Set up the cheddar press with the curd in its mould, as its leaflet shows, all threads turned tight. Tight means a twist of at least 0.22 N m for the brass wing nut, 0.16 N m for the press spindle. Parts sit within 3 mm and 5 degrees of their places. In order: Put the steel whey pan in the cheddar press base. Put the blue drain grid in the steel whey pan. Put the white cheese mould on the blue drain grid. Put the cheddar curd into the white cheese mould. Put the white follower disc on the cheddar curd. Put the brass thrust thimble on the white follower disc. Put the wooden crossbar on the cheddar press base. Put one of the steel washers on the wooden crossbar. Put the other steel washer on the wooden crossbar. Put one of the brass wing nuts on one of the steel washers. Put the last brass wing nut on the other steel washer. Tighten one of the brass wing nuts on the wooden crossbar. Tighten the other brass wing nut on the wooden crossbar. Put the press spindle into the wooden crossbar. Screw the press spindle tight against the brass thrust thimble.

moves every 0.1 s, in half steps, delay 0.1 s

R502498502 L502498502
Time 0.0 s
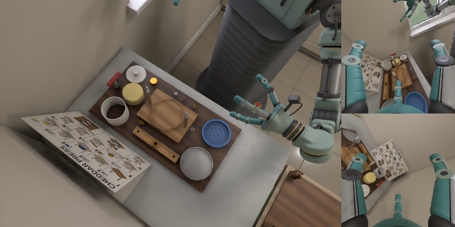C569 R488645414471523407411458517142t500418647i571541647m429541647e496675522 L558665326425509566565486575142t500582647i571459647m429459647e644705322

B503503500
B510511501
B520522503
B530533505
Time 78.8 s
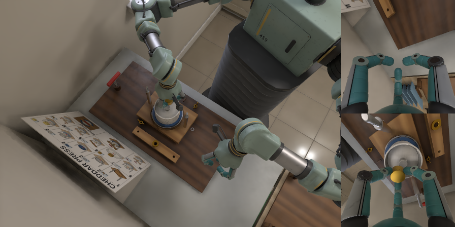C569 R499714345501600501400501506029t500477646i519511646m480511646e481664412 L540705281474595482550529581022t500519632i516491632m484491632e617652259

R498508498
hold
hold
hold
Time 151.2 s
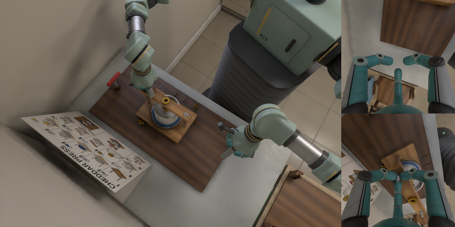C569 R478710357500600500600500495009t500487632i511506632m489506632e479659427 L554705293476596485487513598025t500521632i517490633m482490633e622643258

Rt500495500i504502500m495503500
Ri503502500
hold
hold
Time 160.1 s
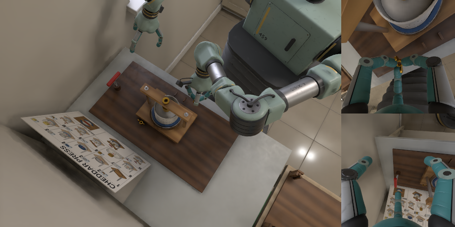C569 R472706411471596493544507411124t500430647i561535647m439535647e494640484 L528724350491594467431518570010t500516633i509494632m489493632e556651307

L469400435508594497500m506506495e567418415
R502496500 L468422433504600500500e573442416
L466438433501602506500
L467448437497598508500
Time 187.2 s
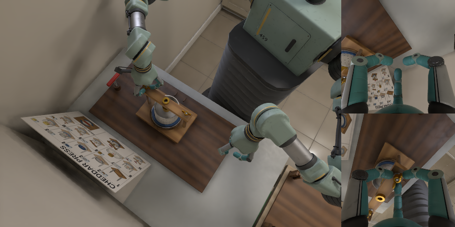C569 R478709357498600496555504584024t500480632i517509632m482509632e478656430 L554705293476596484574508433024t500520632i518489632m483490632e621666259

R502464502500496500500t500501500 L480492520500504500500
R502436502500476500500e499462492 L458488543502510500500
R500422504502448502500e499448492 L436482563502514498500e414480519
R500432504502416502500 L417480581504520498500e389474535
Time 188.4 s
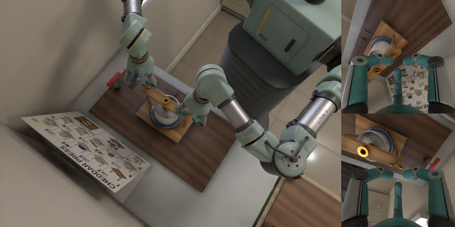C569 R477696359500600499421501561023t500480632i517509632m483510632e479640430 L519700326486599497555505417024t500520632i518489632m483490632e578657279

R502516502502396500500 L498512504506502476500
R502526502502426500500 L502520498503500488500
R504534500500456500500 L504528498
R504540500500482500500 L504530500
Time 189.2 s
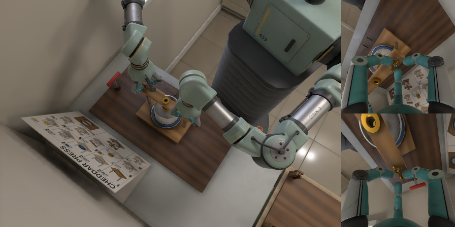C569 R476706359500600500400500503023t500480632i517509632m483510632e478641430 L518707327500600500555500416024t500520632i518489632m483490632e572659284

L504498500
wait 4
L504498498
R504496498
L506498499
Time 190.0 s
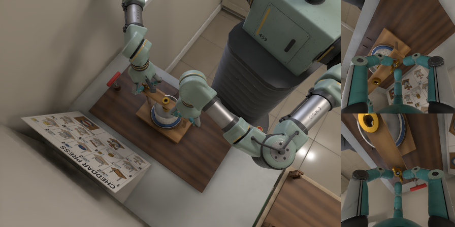C569 R476707359500600500400500503023t500480632i517509632m483510632e478643430 L518707327500600500555500416024t500520632i518489632m483490632e572659284

hold
hold
hold
R508496501500546500500 L500496498500546500500
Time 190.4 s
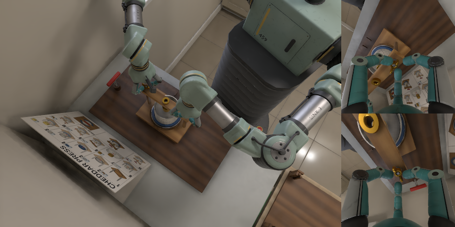C569 R476707359500600500400500504023t500480632i517509632m483510632e478643430 L518707327500600500555500416024t500520632i518489632m483490632e573659284

R514498503500592500500 L496496498500592500500
R516498503500628500500e498530500 L492496497500626500500
R516498501500636500500e498532498 L492498501500634500500
R514498497500638500500e499536494 L492498503502634500500
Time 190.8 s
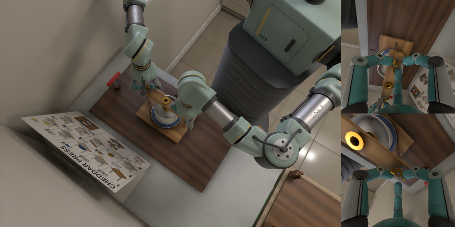C569 R478707359500600499416500554024t500480632i518509633m483510632e478645430 L517707326500600500505500400024t500520632i518489632m482490632e572655284

R514498495500636500500i499501500 L494498505502636500500i499501500
R513498493500636500500t500499500 L495498508502634500500
R511498491500636500500 L495496510500634502500m501498501e491478509
R509498491500638500500i498501499 L497496510500634502500
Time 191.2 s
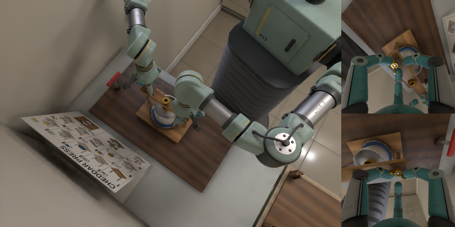C569 R480707358500600499484501599024t500480632i518510633m483510632e478650430 L515707327501600500430501429024t500520632i518490632m482491632e571649285

R507496489502638500500t500500501 L499496510500636502500i499501500
R503498488502636500500e504538480 L501498510500636502500
R501498488500636500500 L505498512500634500500
R499498490500636500500 L507498511500634500500m500498500
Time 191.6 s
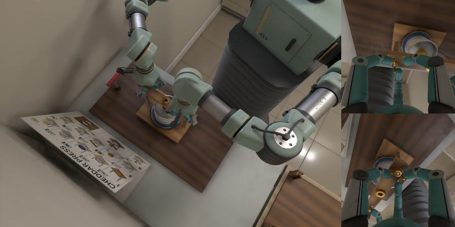C569 R480707356500600500562500578024t500480633i517510632m483510632e478655427 L514707329500600500400500503024t500520632i518490633m483491633e570644286

R497498490500638500500 L509498511500634500500
R495498492500638500500i499500500 L509498509502634500500i499501500m500497500
R495498494500636500500e503522488 L511498509502634500500
R494498497500636500500e501508490 L514498505502634500500
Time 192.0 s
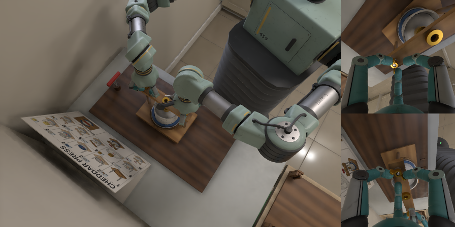C569 R479707355500600499600500506024t500480633i517511632m483510632e479661424 L515707331501600500434500575024t500520632i517490633m483490632e570639288

R492498499500636500500e499498490 L516498503500636502500
R492496501500636500500i499499500e500500496 L514496501500636502500m500499501
R492496503500636500500i500499500e500500496 L514496499500636500500
R494496505500638500500e500498500 L514496497500634500500i499502499
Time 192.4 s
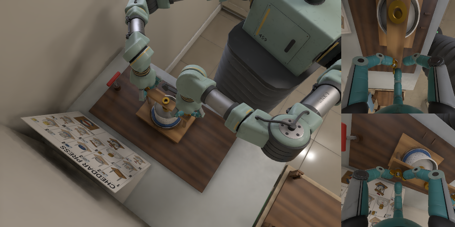C569 R477708354500600500572500430024t500480633i517510633m483510632e479662424 L517707332500600500511500599024t500520632i517490633m483489633e570635288

R493498507500630500500t500499499 L514498495500626500500
R497496506500590500500 L510496497500588500500
R502494502500538500500 L506494499500538500500
R506488499500464500500 L500488502500464500500i499502498m500500499
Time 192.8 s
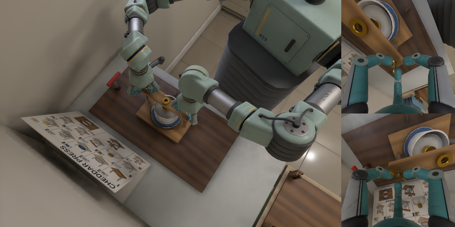C569 R476708355500600500511500401024t500480632i518510633m483510632e479663425 L518707331500600500571500571024t500520632i517490633m482489633e571632288

R510482495500406500500 L496482504500406500500
R514476495500368500500 L494476505500368500500m500501499
R514474495500356500500t500501500 L492476503500356500500i500499500e494516501
R516480499500356500500 L492482497500356500500i501499501
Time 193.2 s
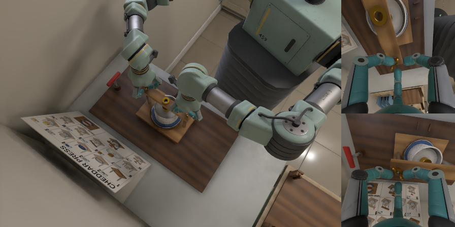C569 R477705355500600500561500421024t500479632i517510633m483510632e479658424 L517705332500600500524500597023t500520632i517491631m483489632e571631288

R516488503500356500500 L493490491500356500500
R513496509500356500500 L495496488500356500500
R509496513498356500500 L497498488500354500500
R507496515498356500500 L503498488500354500500
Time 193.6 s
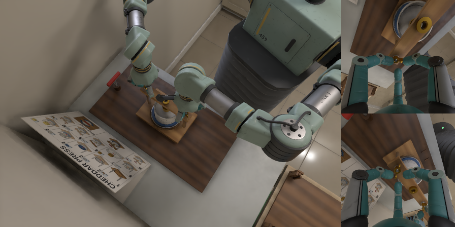C569 R479703355500600500600500497024t500480632i517510633m483510632e478651425 L515703330501600500440500580024t500520632i517490632m482490632e571635288

R503496514500356500500 L507498489498354500500
R499496512500354502500 L511498489498356500500e505534488
R495496508500354502500 L513498491500356500500e505536488
R492498503500356500500 L514498495500356500500e507534489
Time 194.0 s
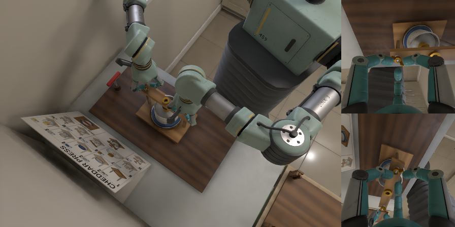C569 R478703358500600500557500582024t500480632i517510633m483510632e478644429 L516703328500600500400500493024t500520632i517490632m482490632e572641285

R490498501500356500500 L516498501500356500500e505530492
R490498497500356500500 L516498505498356500500e500538496
R493496493498354500500e501486492 L513498509498354500500e498538500
R495494490500356500500e504478482 L511496513500354500500e492538501
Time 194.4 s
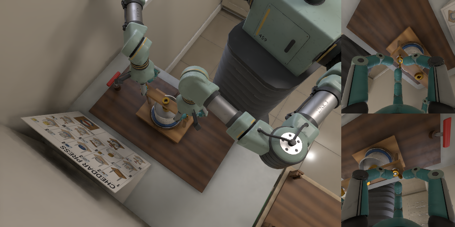C569 R476703358500600500483500599024t500480632i517510633m483510632e479641429 L518703328500600500434500425024t500520632i517490632m482490632e573645284

R499498488500356500500e504484478 L507500515500356500500e493538509
R503502486500356502500 L503502512500356500500e491544509
R507504489498354502500 L497506510500356500500
R511514491500354500500 L493514507500354500500
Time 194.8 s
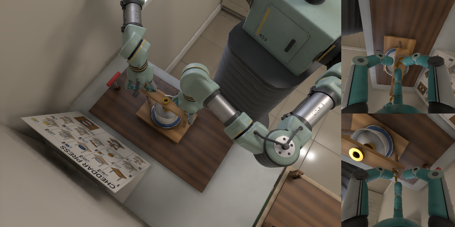C569 R476704356500600500413500550024t500480632i517510633m483510632e479637426 L518703331500600500516500401024t500520632i517490632m482490632e572652285

R511522493500362500500 L493524507500364500500
R510520495500404500500 L496520504500404500500
L500512502500452500500
hold
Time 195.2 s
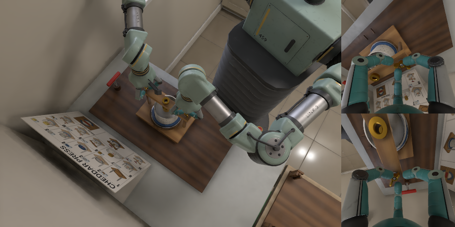C569 R477707354500600500402500478024t500480632i517510633m483510632e480636424 L517707332500600500578500437024t500520632i517490632m482490632e570660287

L504498500
hold
R502498502500508500500 L504496500500508500500
R500498502500548500500 L506498499500550500500
R496498504500596500500 L510498497500596500500
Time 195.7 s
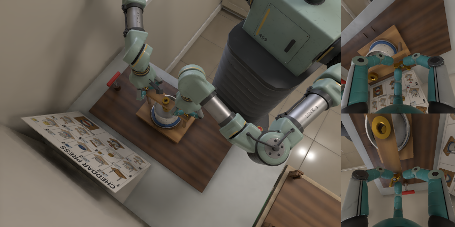C569 R477708354500600499403500477024t500480632i517510633m483510632e479637424 L517707332500600500579500439024t500520632i517490632m482490632e570661287

R493496507500632500500 L513498493500632500500
R493496509500644500500 L513496491500642500500
R497496512500644500500 L511496491502644500500
R501498512502644500500 L509496491502644500500e509468489
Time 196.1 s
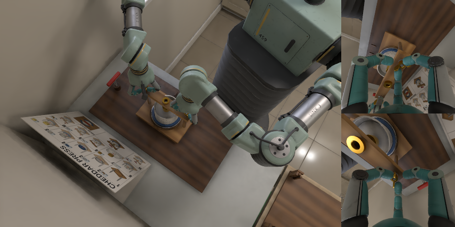C569 R476708355500600499410501543024t500480632i517510633m483510632e479639426 L518707331500600500523500403024t500520632i517490632m482490633e571655285

R503498512502644500500 L507498489502644500500e509472491
R505498512500646500500t500501500 L503498488500646502500m501500500
R507498511500646500500 L501498488500646502500
R511498511500646500500m499498501 L499498490500646502500m502500500
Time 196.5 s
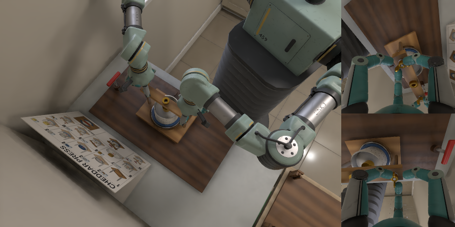C569 R475707357500600500476500597024t500480632i517510633m483511632e478642428 L519707329501600500440501420024t500520633i517490632m482490633e573649284

R511498509500644500500t500501500 L495498492500644500500
R513498507500644500500 L493496493500644500500
R514498505500644500500 L492498495500644500500
R516498501502646500500e501536494 L492496497500646500500
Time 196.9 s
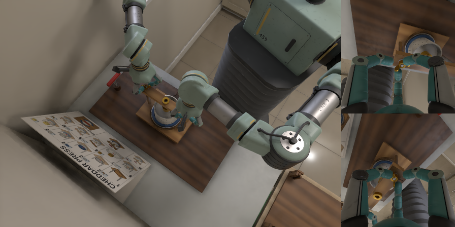C569 R477708359500600499560501580024t500480633i517510633m482510633e478647430 L518708327500600500400500496024t500520632i517490632m483490633e573642284

R514498499502646498500 L492498499500646500500
R514498495500646498500 L492498503500646500500
R513496493500644500500 L492496505502644502500
R513498491500644500500m500499499 L493496507502644502500m501501499
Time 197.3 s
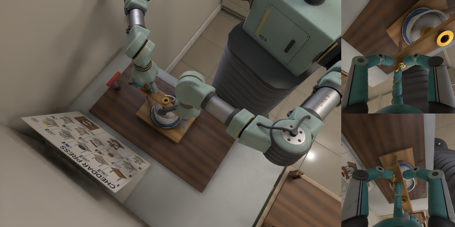C569 R479708359501600500600500504024t500480633i517510633m482510633e478653430 L516708327501600500434501575024t500520632i517490632m483490633e572637286

R511498491500644500500 L497496510502646502500
R509498489500646500500 L499498512500646500500
R505496488502646500500 L501498512500646500500
R503496488502638500500 L503498512500636500500
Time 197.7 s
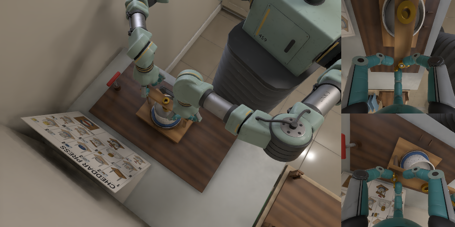C569 R480708357500600499558499419024t500480633i517510633m483510633e479660427 L514708329500600500527500596023t500520632i517490632m483490633e570632289

R503496492500596500500 L503496508500596502500
R502494496500540500500t500501499m500498499 L504494502500540500500m501500499
R504488504500464500500 L504488496500464500500t500501501e498512496
R505482508500406500500e497474506 L505482492500406500500e503514490
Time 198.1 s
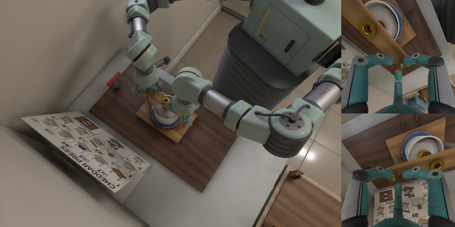C569 R480708356500600500510500400024t500480633i517510633m483510633e479663425 L514708330500600500571500570024t500520632i517490632m482490633e570631290

R503476512498368502500 L505476488500368500500e505512488
R501476512500356500500m500501500 L507476489500358500500
R497482510500356500500t500499501 L511482491500356500500t500500499m500500501
R493488507500356500500 L515490493500356500500
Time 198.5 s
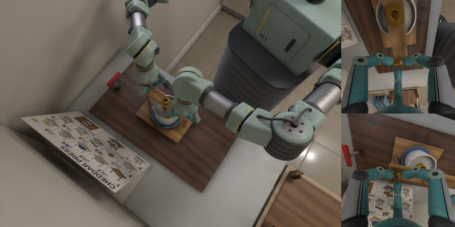C569 R480705357500600499569500428023t500481632i517510633m482509632e478657427 L514704328500600500513500599024t500520633i517490632m483490632e571632288

R490494505500356500500 L518496496500354500500
R490496501500354500500 L518498502500354500500
R490496497500356500500 L516498505498354500500
R493496491498356500500 L513498509498356500500
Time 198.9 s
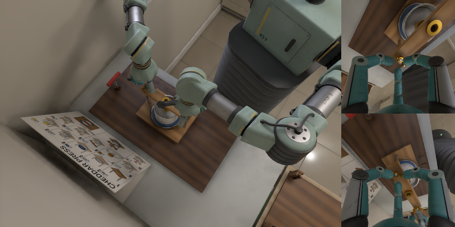C569 R478704358500600500598500519024t500480633i517510633m483510632e478648429 L517703328500600501424500565024t500520632i517490632m483490633e573636285

R497496490498356502500 L507498511500356500500
R501498488498354502500 L505498512500356500500e492538501
R505498488500354502500 L501498512500354500500
R507496489500356500500 L497498512500354500500
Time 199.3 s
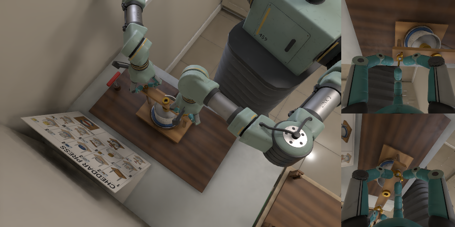C569 R477704357500600499557500582024t500480633i517510633m483510632e478644428 L518703329500600500400500493024t500520632i517490632m483490633e572639285

R513496491500356500500 L493498509500354500500
R515496493500356500500 L492498505500356500500
R518498498500354502500 L490496501500356500500
R518498502500354502500 L490498495500356500500
